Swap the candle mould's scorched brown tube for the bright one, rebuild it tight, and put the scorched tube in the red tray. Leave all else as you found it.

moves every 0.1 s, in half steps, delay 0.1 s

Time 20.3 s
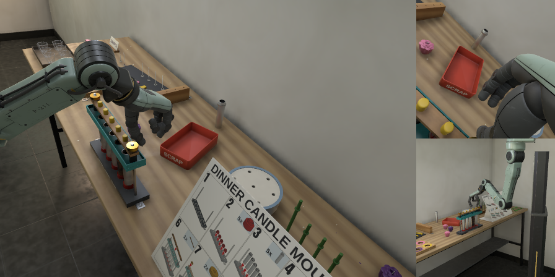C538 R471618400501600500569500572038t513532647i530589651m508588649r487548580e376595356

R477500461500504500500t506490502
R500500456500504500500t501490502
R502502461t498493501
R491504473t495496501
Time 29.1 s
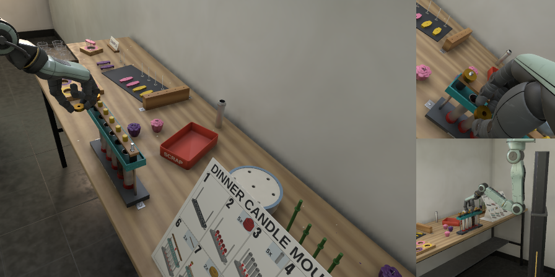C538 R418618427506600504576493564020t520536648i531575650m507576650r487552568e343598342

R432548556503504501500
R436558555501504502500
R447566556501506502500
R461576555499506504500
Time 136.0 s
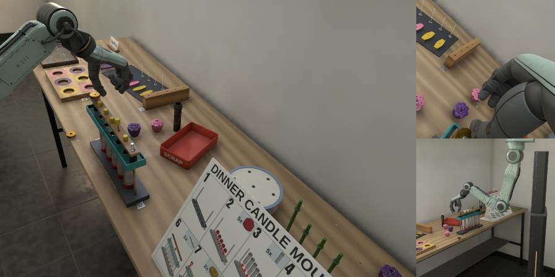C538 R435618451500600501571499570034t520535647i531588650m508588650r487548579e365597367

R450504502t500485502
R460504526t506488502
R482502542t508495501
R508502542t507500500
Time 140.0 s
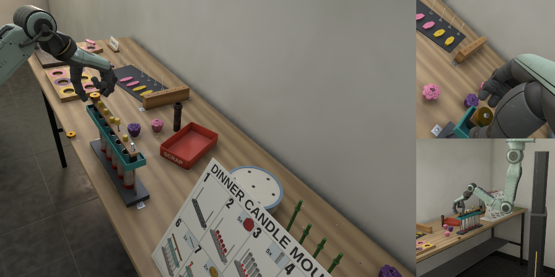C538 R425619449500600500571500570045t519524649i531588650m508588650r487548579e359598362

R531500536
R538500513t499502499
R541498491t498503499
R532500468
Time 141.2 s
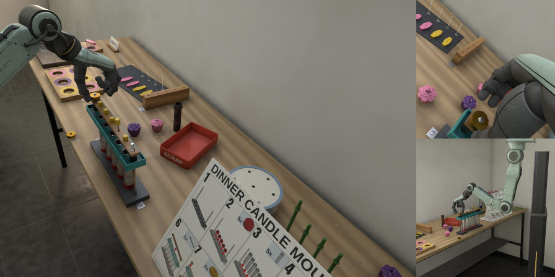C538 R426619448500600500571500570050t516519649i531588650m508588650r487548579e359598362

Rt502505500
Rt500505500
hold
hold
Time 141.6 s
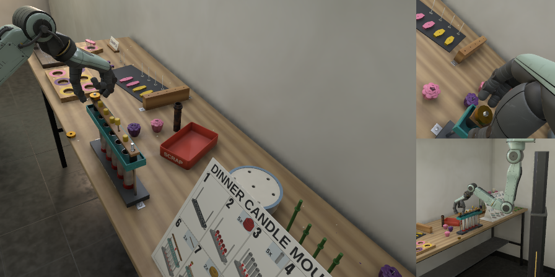C538 R425619446500600500571500570047t520522649i531588650m508588650r487548579e358598360

hold
hold
R503500497
hold
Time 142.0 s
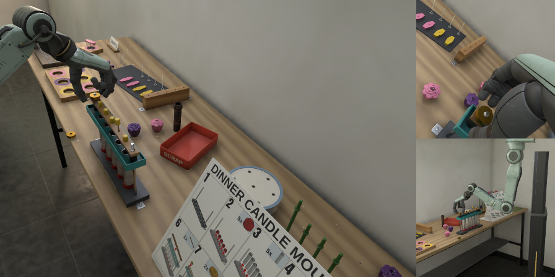C538 R425620446500600500571500570046t520523649i531588650m508588650r487548579e358598360

R500500500
hold
hold
R505498528
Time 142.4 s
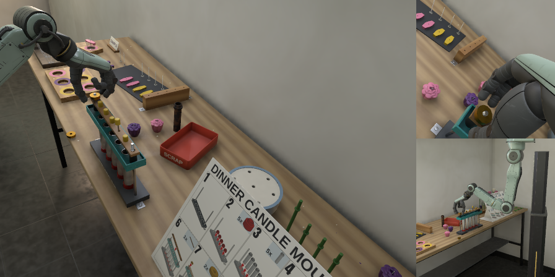C538 R425620446500600500571500570046t520523649i531588650m508588650r487548579e358598360

R511498553
R520498553
R529500537t500502499
R539500515t499505499
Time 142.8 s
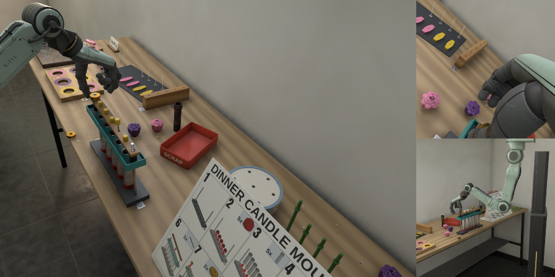C538 R427619454500600500571500570050t520520650i531588650m508588650r487548579e362597367

R543498490t498505499
R534498470t495504499
R519500456t492501499
R495502447t492496500
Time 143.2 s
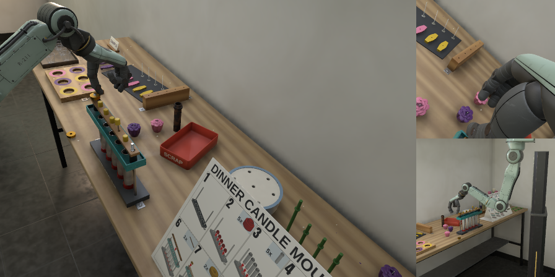C538 R435619455500600500571500570039t525530648i531588650m508588650r487548579e366596369

R474504447t494491501
R450504470t497489502
R439502495t500491502
R459502503t503498501
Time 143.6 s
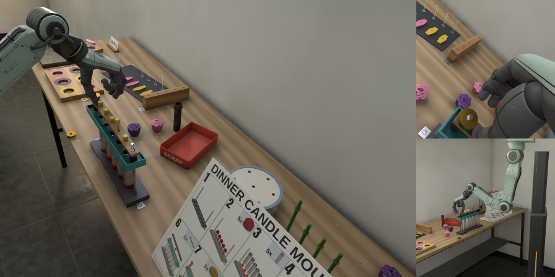C538 R430619446500600501571500570044t515525648i531588650m508588650r487548579e360598362

Rt504501500
hold
hold
hold
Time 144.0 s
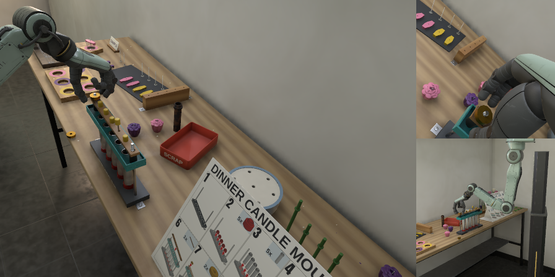C538 R425620446500600500571500570046t519523649i531588650m508588650r487548579e358598360

hold
R498500501
R499500503
hold
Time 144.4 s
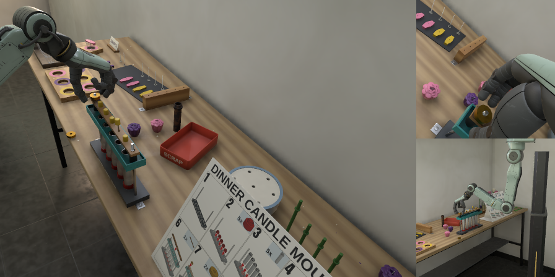C538 R425620446500600500571500570045t519524649i531588650m508588650r487548579e358598360

hold
hold
R499478498
R496460501
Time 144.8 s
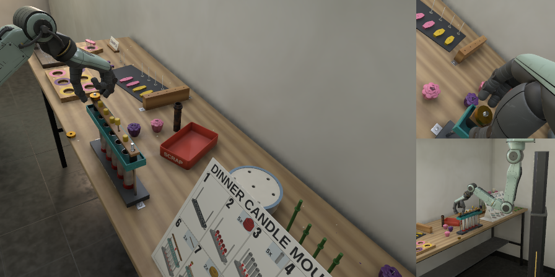C538 R425620446500600500571500570045t519524649i531588650m508588650r487548579e358598360

R486470515500502500500
R475496532
R456528544500504500500
R440556549500506500500
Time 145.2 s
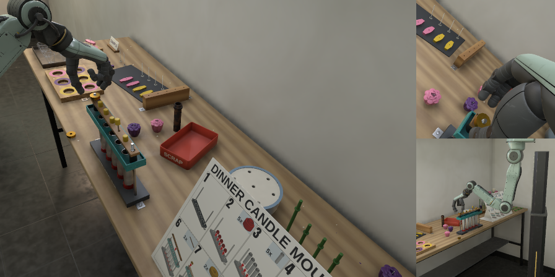C538 R422614449500600500572500570045t519524649i531588650m508588650r487548579e359598363

R435572538502506499500
R436580523502508499500
R440588509502508499500
R446592501502510499500
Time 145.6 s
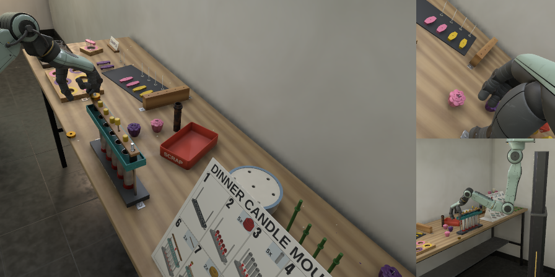C538 R408629458500600500575500566045t519524649i531588650m508588650r487548579e354598360

R456596494500512500500
R465594489501512502500
R476580485501510502500
R485560486500506500500
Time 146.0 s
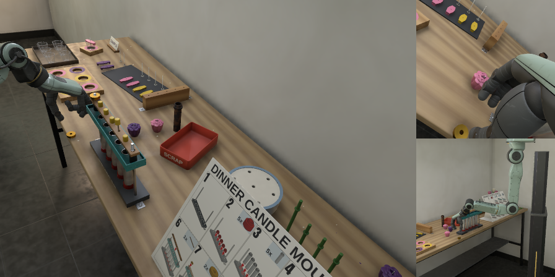C538 R398650457501600500581499559045t519524649i531588650m508588650r487548579e351599353

R493532492
R499508496501502502500
hold
R501498502500500500500
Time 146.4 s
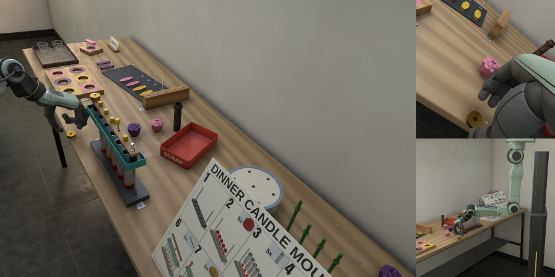C538 R396659455500600500583500556045t519524649i531588650m508588650r487548579e350599351

R500502500
R500516500
R503532501t500502500i500498500m500498500
R503536501t500505500i500495500m500495500
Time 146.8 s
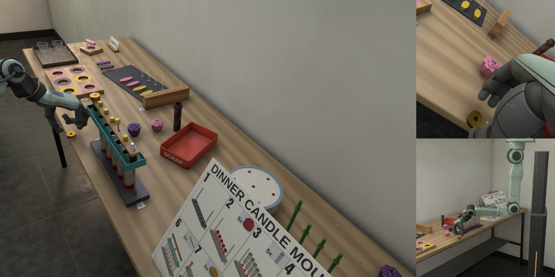C538 R396660455500600500583500556045t519524649i531588650m508588650r487548579e350599351

R502530499i500495500m500495500
R500518500t500505500i500495500m500494500
Rt500504500i500495500m500495500
Rt500504500i500495500m500495500
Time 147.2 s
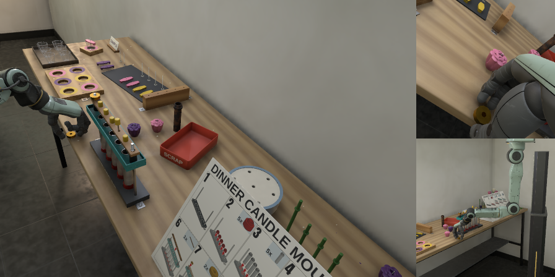C538 R396667455500600500583500556035t519529649i531583650m508582650r487548579e351599352

Rt500504500i500495500m500495500
Rt500505500i500495500m500495500
Rt500505500i500495500m500495500
R502500499t500499500i500495500m500500499
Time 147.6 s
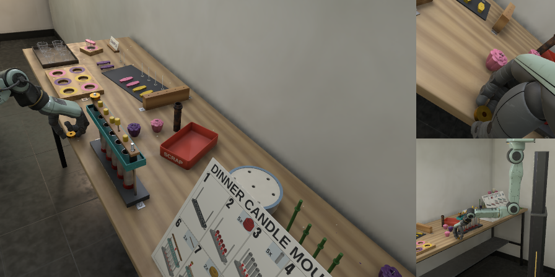C538 R396666455500600500583500556024t520533649i531576650m508576650r487548579e351599352

Rt500504499i499498500m500497499
Rt501512497i499496499m500494498r500500498
Rt502517496i499495498m500493498r500500496
hold
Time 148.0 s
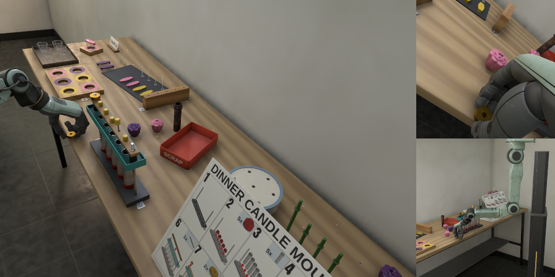C538 R396666455500600500583500556022t519533649i531574650m508575650r487549579e351599352

Rt501515496i499493498m500492497r500500496
R500490500r500500497
R500470500r500500497
R499448490498498501500r500501497
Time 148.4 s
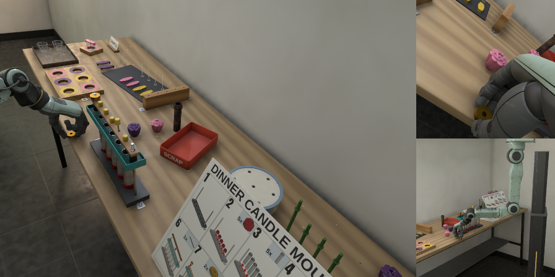C538 R396666455500600500583500556021t520535649i531574650m508575650r487549574e351599352

R498434473
R496426457499498503500t501517495i498492497m500491496r500501497
R496422442499496503500t501519495i498491497m500490496r500501497
R502422436497496503500t501520494i498490497
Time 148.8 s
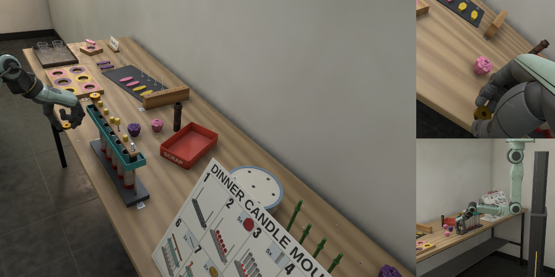C538 R396652450499600500582501557021t520535649i531574650m508575650r487550570e349599347

R517424436497496503500r500501498
R534428436497496503500r500501499
R547434438496496506500
R560440440494496506500
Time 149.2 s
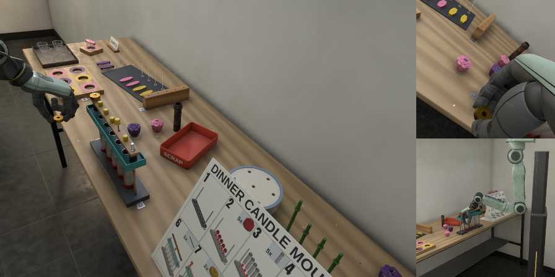C538 R399635435497600498580503560020t520535649i531574650m508575650r487551567e345598339

R569446441495494504500
R572450443497494503500
R573452442496496501500
R573454440496496501500
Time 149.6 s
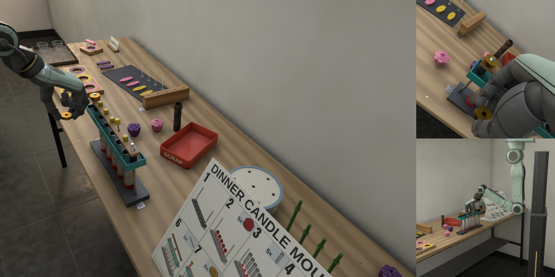C538 R413623422494600496577508563020t520535649i531574650m508575650r487551567e344599344

R573454440
R575456439497498499500
R577460441499496498500
R580468442499496498500
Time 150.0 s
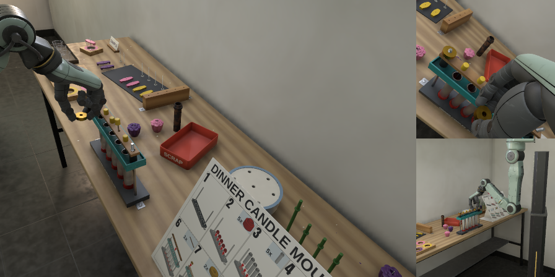C538 R429612409493600495575509565020t520535649i531574650m508575650r487551567e352599351

R582474443501496496500
R585484446503496495500
R589492450503496495500
R588500454504496494500
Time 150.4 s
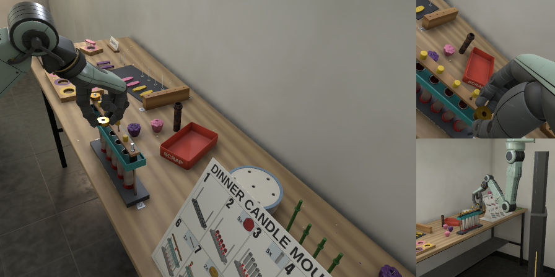C538 R448607396495600496573506568020t520535649i531574650m508575650r487551567e365598355

R585506459504496492500
R565518468504498492500
R535530484
R509530497
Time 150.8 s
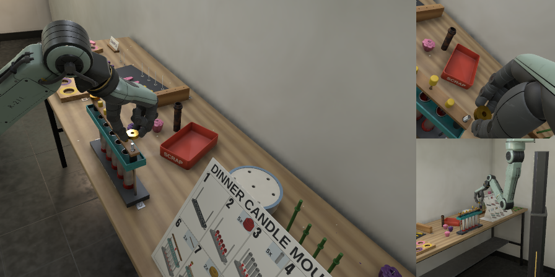C538 R466608387499600500571501570020t520535649i531574650m508575650r487551567e376596354

hold
hold
hold
hold
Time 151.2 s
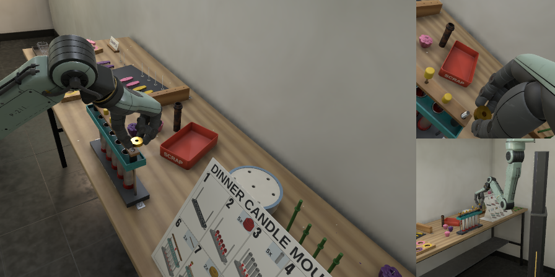C538 R467612387500600500571500570020t520535649i531574650m508575650r487551567e374596353

R494500506
R485502513
R482502515
R484504514
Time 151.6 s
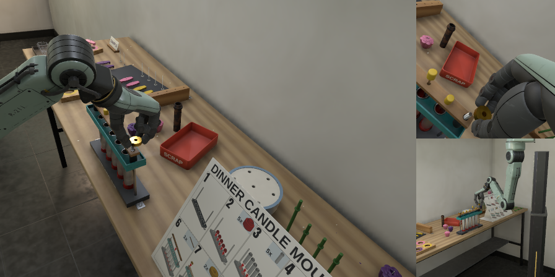C538 R466613388500600500571500570020t520535649i531574650m508575650r487551567e373596354

R490508508
R498512501
R500514500
R500516500
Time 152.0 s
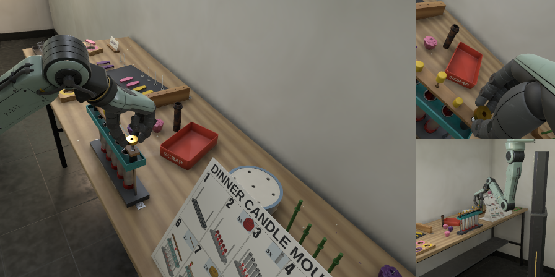C538 R464614390500600500571500570020t520535649i531574650m508575650r487551567e370597354

R500518500
R500516500t500515496i499493498m499492497
R500508500t500505499i500497499m500497499
R500502500t500499500i500501500m500501500
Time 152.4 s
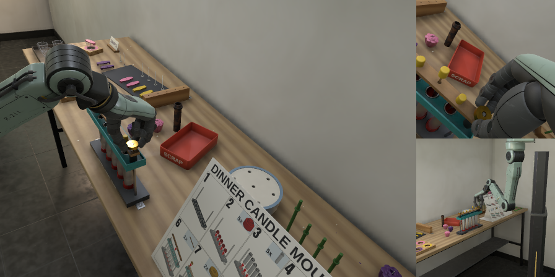C538 R464618390500600500571500570021t520535649i531574650m508575650r487551567e369597353

hold
Ri499501500m500501500
Rt500500499i500501500m500501500
Rt500497500i500503500m500503500
Rt500494500i500509500m500508500r500499503
Rt500491500i500510499m500510499r500498507
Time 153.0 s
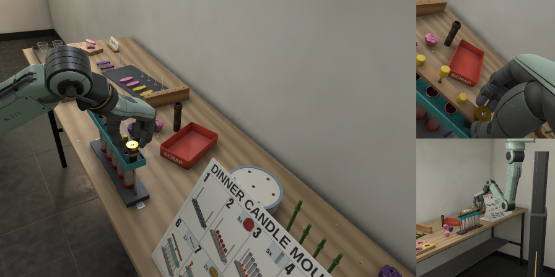C538 R464618390500600500571500570026t520532649i531577650m508578650r487551567e369597353

Ri500509500m500508500r500497508
Rt500497500i500504500m500504500r500499507
Rr500500505
Rr500500503
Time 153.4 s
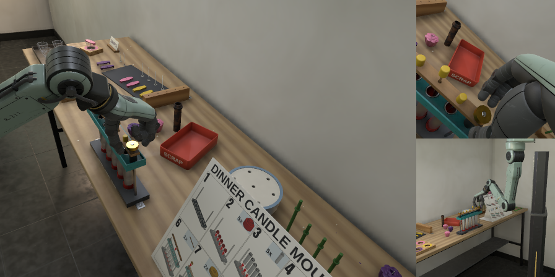C538 R464618390500600500571500570045t520524649i531588650m508588650r487548576e369597353

Rr500500502
hold
hold
R505500528
R511498553
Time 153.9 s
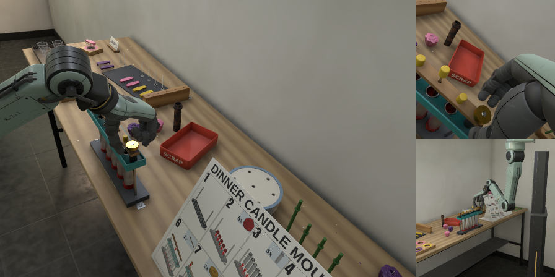C538 R464618390500600500571500570045t520524649i531588650m508588650r487549580e369597353

R520498553
R529498537
R539500515t498505500
R544500492t497506499
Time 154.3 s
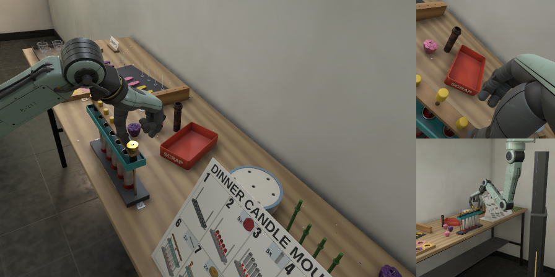C538 R467618400500600499571500570049t522520649i531588650m508588650r487549580e374596356

R534500470t494505499
R519500456t491501499
R493502454500498500500t492497500
R473502463t495493501
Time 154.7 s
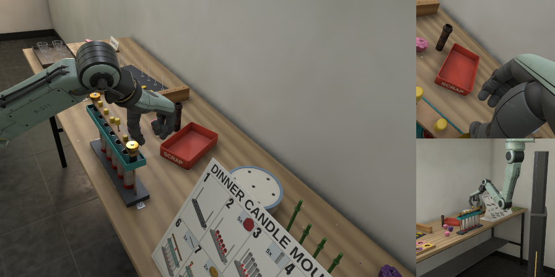C538 R475618397500600500571500570037t521532647i531588650m508588650r487549580e379595356

R458502482t498491502
R455502504t501490502
R465502526t505492501
R482502540t508497501
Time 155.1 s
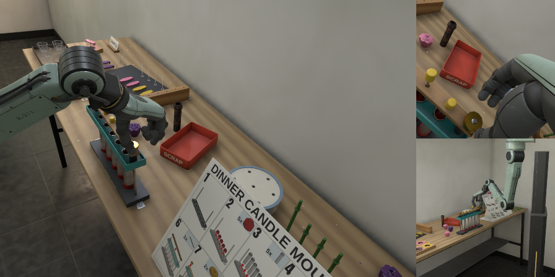C538 R468618392501600500571500570046t511523649i531588650m508588650r487549580e372596354

R506502542t509502500
R526500535t507506500
R539500515t503509499
R544500492t499510499
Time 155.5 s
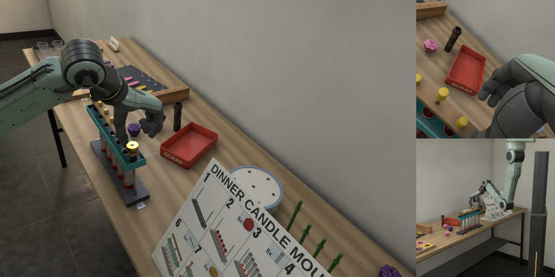C538 R467618400500600499571500571053t522516649i531588650m508588650r487549580e374596356

R535500472t495508499
R519498456t491504499
R493502454t491498500
R473502463t493493501
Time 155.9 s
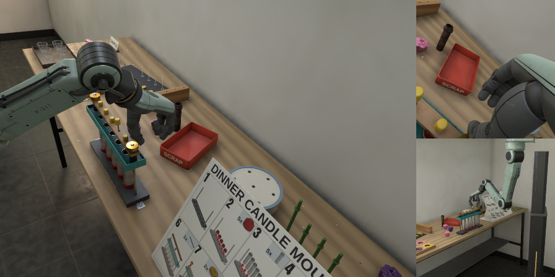C538 R475618397500600500571500570037t524532647i531588650m508588650r487549580e379595356

R458502482t497490502
R453502505t501488502
R462504525t505490502
R480504540t509495501
